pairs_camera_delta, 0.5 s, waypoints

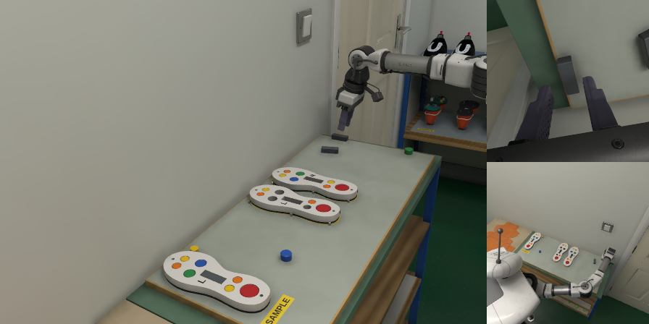R 324 -121 1455, -12 83 54, -55 40 -74, 34. Base. Camera 623, -5 -90 -44

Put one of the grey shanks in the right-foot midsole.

position x=+1 y=+31 z=+15 rotation rx=-0.2 ry=-0.7 rz=+0.4 | base forward=+0 left=+0 turn_left=+0.0
